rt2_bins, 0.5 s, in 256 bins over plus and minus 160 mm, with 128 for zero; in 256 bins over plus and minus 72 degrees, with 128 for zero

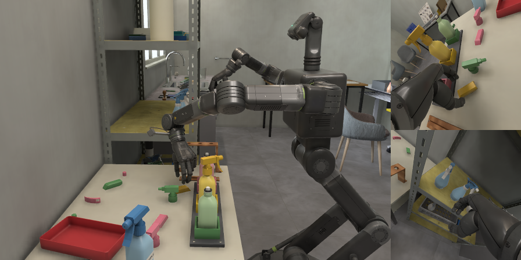R 361 -340 302, 1 0 -100, 100 0 1, 31, tips 15 24 124, 24 69 126, 6 70 125, -10 40 66, -21 39 59. L 522 179 60, 0 0 -100, 51 -86 0, 53, tips 15 -13 125, 23 -81 126, 7 -81 125, -10 -40 66, -21 -39 60. Base. Camera 435 1339 564, 3 -96 -26, -100 -3 0

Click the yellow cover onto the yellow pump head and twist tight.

0 128 128 128 128 128 128 173 128 128 128 128 128 128 128 128 128 128 128 128 128 128 128 129 128 96 128 128 128 218 128 112 128 128 143 128 127 146 128 128 128 128 128 128 128 128 128 128
